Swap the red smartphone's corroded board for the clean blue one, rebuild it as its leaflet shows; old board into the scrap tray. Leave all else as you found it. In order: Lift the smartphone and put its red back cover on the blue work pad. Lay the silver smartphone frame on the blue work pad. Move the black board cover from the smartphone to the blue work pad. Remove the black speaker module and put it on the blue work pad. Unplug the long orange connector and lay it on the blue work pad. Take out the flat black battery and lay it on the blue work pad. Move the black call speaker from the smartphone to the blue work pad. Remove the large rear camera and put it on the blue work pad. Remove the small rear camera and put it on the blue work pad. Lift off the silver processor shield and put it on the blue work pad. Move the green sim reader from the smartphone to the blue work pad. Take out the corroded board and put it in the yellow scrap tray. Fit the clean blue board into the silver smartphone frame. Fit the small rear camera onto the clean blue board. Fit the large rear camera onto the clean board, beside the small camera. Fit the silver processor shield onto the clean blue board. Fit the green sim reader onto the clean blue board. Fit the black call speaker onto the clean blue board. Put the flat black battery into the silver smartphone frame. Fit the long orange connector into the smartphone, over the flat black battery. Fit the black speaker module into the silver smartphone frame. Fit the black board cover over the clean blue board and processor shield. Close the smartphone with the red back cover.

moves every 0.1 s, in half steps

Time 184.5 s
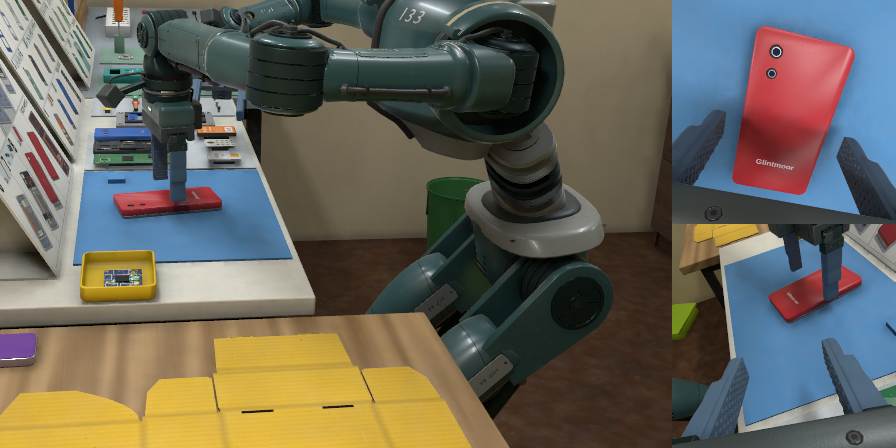C520 R459599637502545411400500498060e496572751 L446617591500600500462500592090e489560530

L527432483
L547422472
L562426462
L568438458
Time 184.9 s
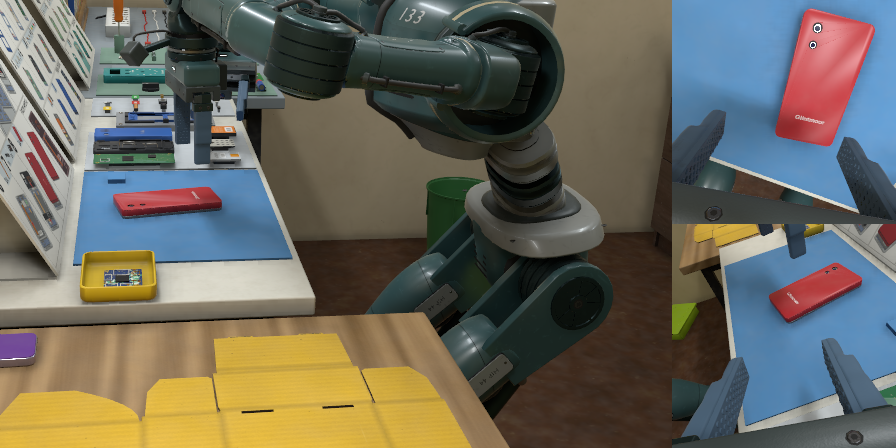C520 R459599637502545411400500498060e496572751 L457600585500600500462500592090e495553523

L562454462
L550470471
L529486484
hold
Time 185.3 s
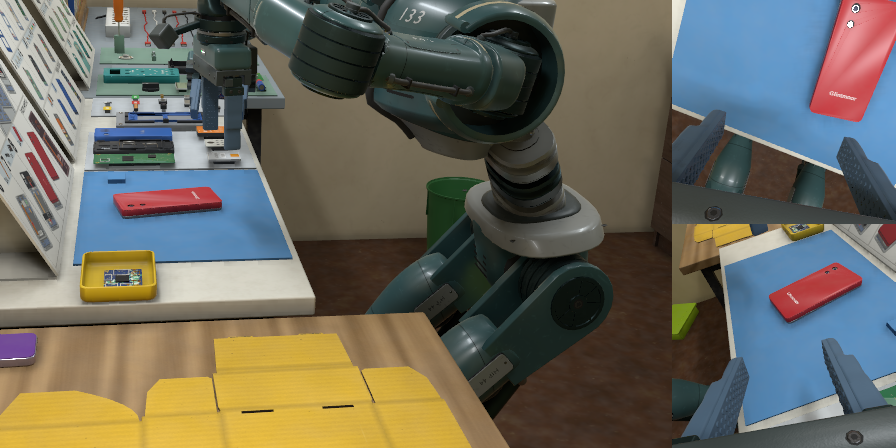C520 R459599637502545411400500498060e496572751 L466594580500600500462500592090e502551516

hold
L500500500
hold
hold
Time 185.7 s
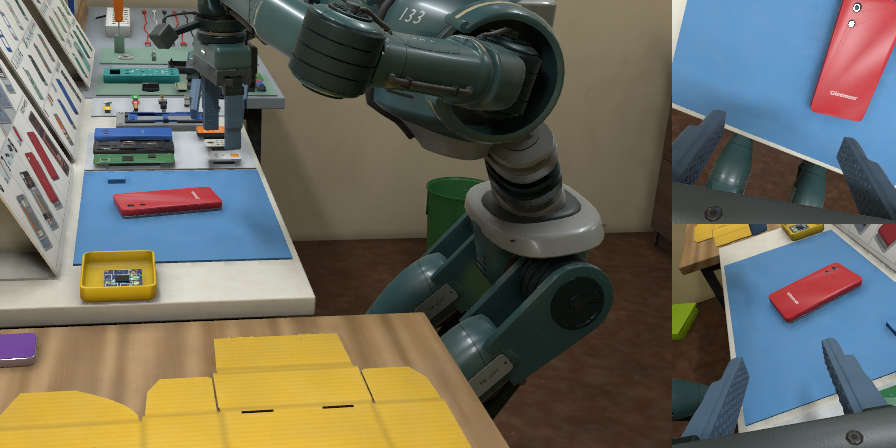C520 R459599637502545411400500498060e496572751 L466594580500600500462500592090e502551516

hold
hold
hold
hold
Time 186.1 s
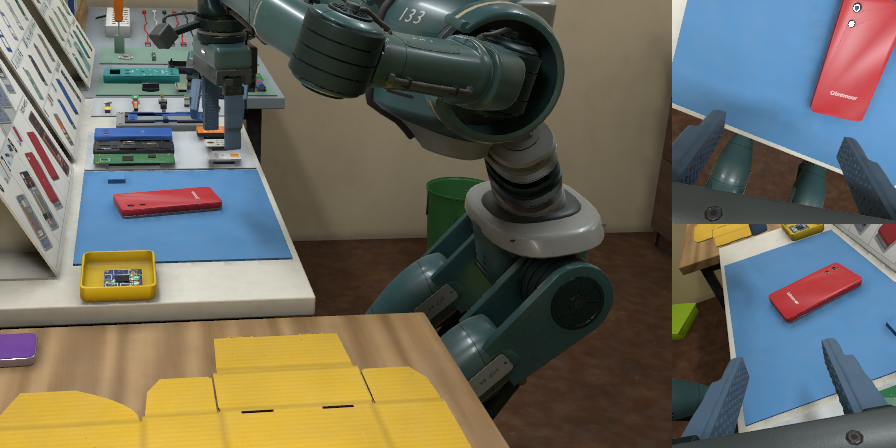C520 R459599637502545411400500498060e496572751 L466594580500600500462500592090e502551516

done
